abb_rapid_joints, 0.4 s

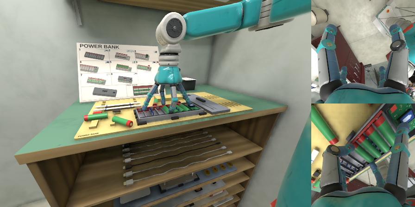R joints 77 82 -76 126 92 -77 -95, 378 -315 37, 0 0 -100, -91 41 1, 50, tips 0 -32 123, 85 0 118, 0 31 123, -78 0 121. L joints 141 72 -94 83 -49 116 -45, 387 290 431, 0 0 -100, 0 -100 0, 126, tips 0 73 123, 73 0 123, 0 -73 123, -73 0 123. Torso joints 343. Base. Head -41 21. Camera 148 -61 172, 70 -62 -35, -66 -75 0
T_ROB_R: MoveAbsJ [76.5,82.1,-76.4,125.8,91.5,-77.4,-95.3], vmax, fine, tool0;
T_ROB_R: g_MoveTo 50.1;
T_ROB_R: Set_thumb [0.0,-32.3,122.9];
T_ROB_R: Set_index [84.6,0.0,117.8];
T_ROB_R: Set_middle [0.0,31.2,122.5];
T_ROB_R: Set_ring [-77.6,0.0,121.4];
T_ROB_L: MoveAbsJ [141.2,72.1,-93.8,83.3,-48.6,115.5,-44.6], vmax, fine, tool0;
T_ROB_L: g_MoveTo 126.1;
T_ROB_L: Set_thumb [0.0,72.7,123.1];
T_ROB_L: Set_index [72.8,0.0,123.1];
T_ROB_L: Set_middle [0.0,-72.8,123.1];
T_ROB_L: Set_ring [-72.8,0.0,123.1];
Set_torso [342.7];
Set_base [0.0,0.0,0.0];
Set_head [-41.3,20.6];

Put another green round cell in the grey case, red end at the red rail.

T_ROB_R: MoveAbsJ [76.4,82.2,-76.5,125.9,91.4,-77.2,-95.4], vmax, fine, tool0;
T_ROB_R: g_MoveTo 58.8;
T_ROB_R: Set_thumb [0.0,-36.8,123.1];
T_ROB_R: Set_index [94.9,0.0,109.6];
T_ROB_R: Set_middle [0.0,36.8,123.0];
T_ROB_R: Set_ring [-90.9,0.0,112.4];
Set_head [-41.4,20.6];
